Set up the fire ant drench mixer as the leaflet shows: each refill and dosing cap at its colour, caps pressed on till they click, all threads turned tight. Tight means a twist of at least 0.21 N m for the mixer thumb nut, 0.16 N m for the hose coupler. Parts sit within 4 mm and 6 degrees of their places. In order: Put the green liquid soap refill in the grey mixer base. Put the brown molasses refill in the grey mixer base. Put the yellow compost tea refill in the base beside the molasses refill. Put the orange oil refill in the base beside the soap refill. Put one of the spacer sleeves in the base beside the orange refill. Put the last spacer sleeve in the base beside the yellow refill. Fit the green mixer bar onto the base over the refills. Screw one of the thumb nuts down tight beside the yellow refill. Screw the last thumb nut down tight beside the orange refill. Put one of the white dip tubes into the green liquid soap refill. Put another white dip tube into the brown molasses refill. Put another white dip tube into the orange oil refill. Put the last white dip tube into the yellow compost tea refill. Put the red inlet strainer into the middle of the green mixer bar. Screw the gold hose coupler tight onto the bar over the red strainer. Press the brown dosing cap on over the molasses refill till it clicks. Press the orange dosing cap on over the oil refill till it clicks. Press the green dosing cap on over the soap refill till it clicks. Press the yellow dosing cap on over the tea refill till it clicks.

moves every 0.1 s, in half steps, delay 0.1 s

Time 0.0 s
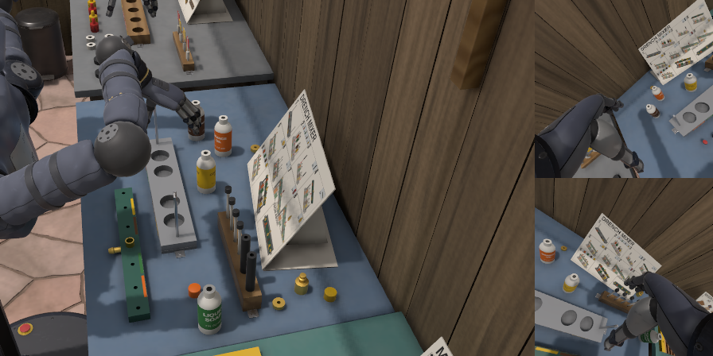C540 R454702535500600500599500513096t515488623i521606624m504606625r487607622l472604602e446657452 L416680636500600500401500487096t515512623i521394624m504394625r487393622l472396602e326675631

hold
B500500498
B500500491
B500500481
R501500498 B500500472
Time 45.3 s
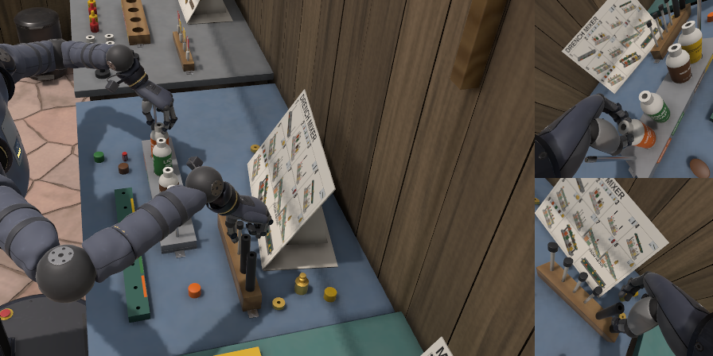C540 R501740486500600500589500546036t515520625i523571626m506572626r490540566l478539559e427693413 L436749598500600500402500522016t515470624i524439626m506439625r490457556l478458550e354725654

R499530497t500504500i500493500m500494500
R498520499t500504500i500493500m500494500
R500510500t500505500i500493500m500494500
Rt500505500i500493500m500494500
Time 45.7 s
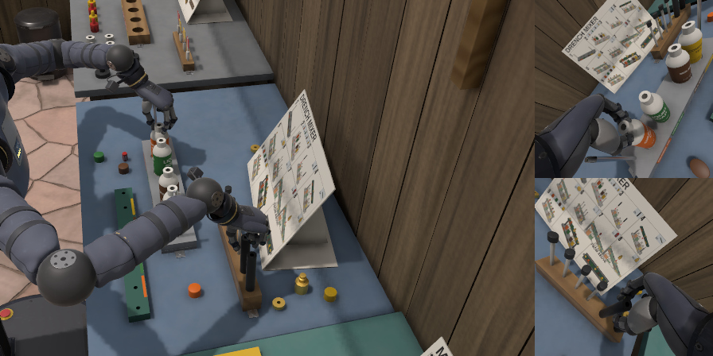C540 R501746485500600500589500546024t515525625i524563626m506565626r490540566l478539560e427695413 L436749598500600500402500522016t515470624i524439626m506439625r490457556l478458550e354725654

Rt500505500i500493500m500494500
Rt500501500i500497499m500494500
Rm500494500
Rm500494499
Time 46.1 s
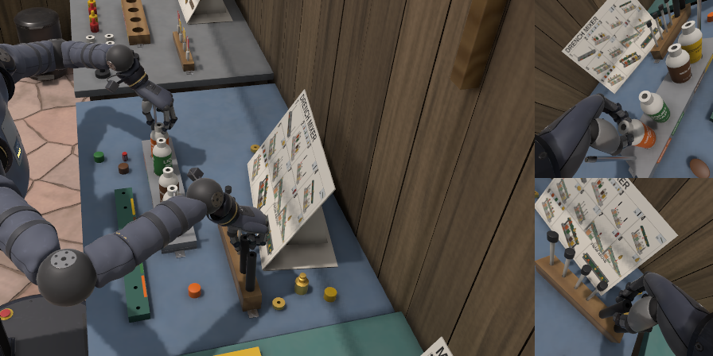C540 R501747485500600500589500546016t515527625i524558626m506557626r490540566l478539559e427695413 L436749598500600500402500522016t515470624i524439626m506439625r490457556l478458550e354725654

Rt500507499i499495499m500498499
Rt501516496i499492498m500496497r500500498l501500498
Rt501519495i499491498m500495497r500500497
Ri498491497m499494497l501500497
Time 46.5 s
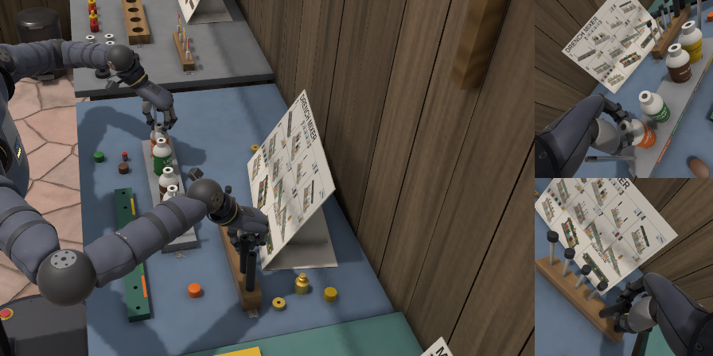C540 R501747485500600500589500546014t515528625i524557626m506556626r490540565l479539559e427695413 L436749598500600500402500522016t515470624i524439626m506439625r490457556l478458550e354725654

Rt502517495i497490496m499492496r500500497
R499500497t502517495r500500497l501500497
Rt502518495i498489496
R500500500r500500497l500500498
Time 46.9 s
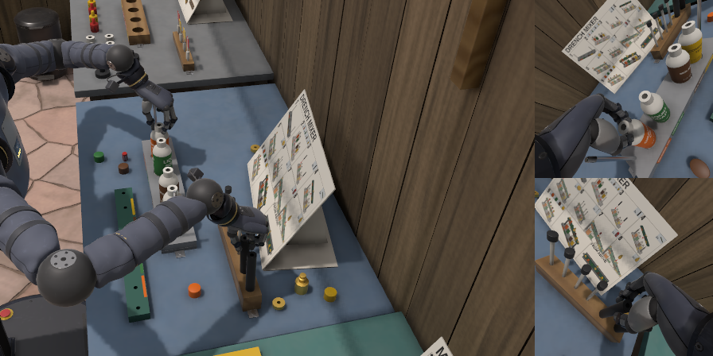C540 R501747485500600500589500546013t515529625i524557626m506556625r490540562l479539555e427695413 L436749598500600500402500522016t515470624i524439626m506439625r490457556l478458550e354725654

Rl500500498
Rt502519494r500501497l500500498 Li497517493m500507497
R500486500t503520494m500492496l500501498 Lt501488497i499509497m500504499
R500460500i497489496r500501498 Lt501500500i499500500m500501500
